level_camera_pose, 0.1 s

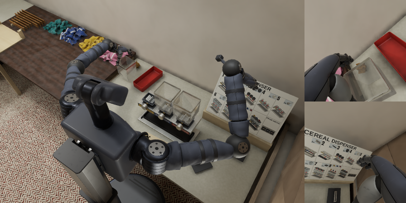R 373 881 755, 0 100 -4, 90 2 44, 96, tips 15 -19 119, 21 112 120, 4 113 121, -13 113 118, -28 110 98. L -257 1154 1313, -1 100 0, -68 0 -73, 96, tips 15 21 118, 21 -114 119, 4 -115 120, -12 -115 117, -27 -110 98. Base. Camera 1337, -4 78 62, 100 5 0
R593720439500600496590502544096t500500500i500500500m500500500r500500500l500500500 L436789578499600500432500427096t500500500i500500500m500500500r500500500l500500500 B500500500

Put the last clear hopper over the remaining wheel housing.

L436792578500600500431500427096t500498501i500507504m500506503r500506503l499507505
